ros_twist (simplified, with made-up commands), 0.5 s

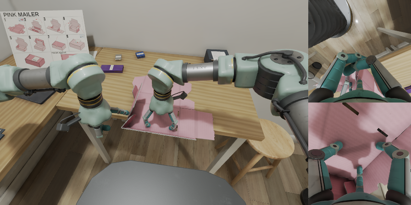R 467 36 817, -2 0 -100, -100 1 2, 89, tips 0 -53 147, 44 26 147, -46 27 147. L 340 227 885, -9 6 -99, 9 100 5, 88, tips 0 -29 101, -12 8 121, -98 -56 127. Base. Head 8 48. Camera 103 13 1339, 66 9 -75, 14 -99 0

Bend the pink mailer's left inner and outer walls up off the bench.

right_twist: {linear: {x: 0.000, y: 0.000, z: 0.000}, angular: {x: 0.00, y: 0.00, z: 0.00}}
right_gripper: {position: 0.089}
right_thumb: {thumb_x: 0.000, thumb_y: 0.003, thumb_z: 0.000}
right_index: {index_x: 0.003, index_y: 0.000, index_z: -0.001}
right_middle: {middle_x: 0.000, middle_y: 0.000, middle_z: 0.000}
left_twist: {linear: {x: -0.024, y: 0.097, z: -0.012}, angular: {x: 0.04, y: 0.06, z: 0.16}}
left_gripper: {position: 0.086}
left_thumb: {thumb_x: 0.000, thumb_y: 0.000, thumb_z: 0.000}
left_index: {index_x: 0.000, index_y: 0.000, index_z: 0.000}
left_middle: {middle_x: 0.006, middle_y: 0.002, middle_z: 0.005}
cmd_vel: {linear: {x: 0.000, y: 0.000}, angular: {z: 0.000}}
head: {pan: 0.00, tilt: 0.00}
